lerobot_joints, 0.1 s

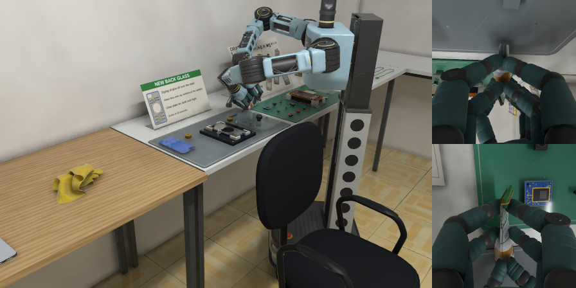R joints 106 34 -126 114 107 -75 -74, 333 -157 41, -31 -17 -94, -78 61 15, 0, tips 19 -5 129, 19 8 129, -19 11 129, -19 -12 130. L joints 82 17 -106 86 -54 50 17, 374 -99 38, -36 -56 -74, 84 -54 0, 0, tips 17 6 129, 19 -8 131, -19 -7 131, -19 5 131. Torso joints 662. Base. Camera 301 1733 685, 11 -90 -43, -99 -12 0
{"right_j1.pos": 106.1, "right_j2.pos": 33.5, "right_j3.pos": -126.1, "right_j4.pos": 113.8, "right_j5.pos": 107.5, "right_j6.pos": -74.9, "right_j7.pos": -74.0, "right_grip.pos": 0, "right_thumb_x.pos": 18.7, "right_thumb_y.pos": -5.0, "right_thumb_z.pos": 129.3, "right_index_x.pos": 18.6, "right_index_y.pos": 8.1, "right_index_z.pos": 129.2, "right_middle_x.pos": -18.6, "right_middle_y.pos": 11.5, "right_middle_z.pos": 128.8, "right_ring_x.pos": -18.6, "right_ring_y.pos": -11.9, "right_ring_z.pos": 130.2, "left_j1.pos": 82.3, "left_j2.pos": 16.7, "left_j3.pos": -106.3, "left_j4.pos": 86.4, "left_j5.pos": -54.2, "left_j6.pos": 50.0, "left_j7.pos": 17.3, "left_grip.pos": 0, "left_thumb_x.pos": 16.6, "left_thumb_y.pos": 5.8, "left_thumb_z.pos": 129.4, "left_index_x.pos": 18.6, "left_index_y.pos": -8.1, "left_index_z.pos": 131.2, "left_middle_x.pos": -18.6, "left_middle_y.pos": -6.5, "left_middle_z.pos": 130.6, "left_ring_x.pos": -18.6, "left_ring_y.pos": 5.5, "left_ring_z.pos": 130.8, "t1.pos": 662.3, "forward.pos": 0.0, "left.pos": 0.0, "turn_left.pos": 0.0}

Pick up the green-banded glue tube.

{"right_j1.pos": 109.9, "right_j2.pos": 26.8, "right_j3.pos": -128.1, "right_j4.pos": 120.3, "right_j5.pos": 97.5, "right_j6.pos": -75.2, "right_j7.pos": -61.2, "right_grip.pos": 0, "right_thumb_x.pos": 18.7, "right_thumb_y.pos": 9.5, "right_thumb_z.pos": 121.4, "right_index_x.pos": 18.6, "right_index_y.pos": -15.5, "right_index_z.pos": 114.6, "right_middle_x.pos": -18.6, "right_middle_y.pos": -12.1, "right_middle_z.pos": 115.8, "right_ring_x.pos": -18.6, "right_ring_y.pos": 15.2, "right_ring_z.pos": 113.8, "left_j1.pos": 81.1, "left_j2.pos": 16.2, "left_j3.pos": -106.7, "left_j4.pos": 85.3, "left_j5.pos": -54.2, "left_j6.pos": 49.9, "left_j7.pos": 16.4, "left_grip.pos": 0, "left_thumb_x.pos": 18.5, "left_thumb_y.pos": 2.2, "left_thumb_z.pos": 128.5, "left_index_x.pos": 18.6, "left_index_y.pos": 2.2, "left_index_z.pos": 127.6, "left_middle_x.pos": -18.6, "left_middle_y.pos": 1.3, "left_middle_z.pos": 127.3, "left_ring_x.pos": -18.6, "left_ring_y.pos": -2.2, "left_ring_z.pos": 127.6, "t1.pos": 661.5, "forward.pos": 0.1, "left.pos": 0.1, "turn_left.pos": 0.0}
